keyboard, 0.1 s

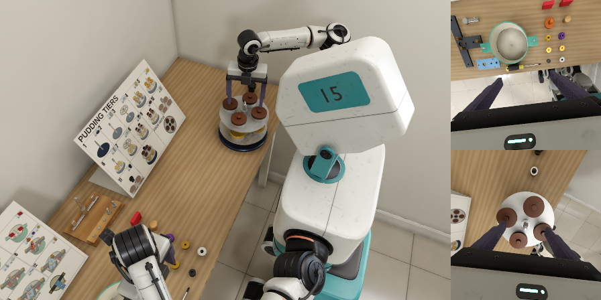R 79 943 925, 0 100 0, 99 0 -15, 105. L -157 862 240, 0 100 0, 38 0 92, 128. Base. Camera 1123, 0 80 60, 100 -1 0

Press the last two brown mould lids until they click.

R> f2 e2
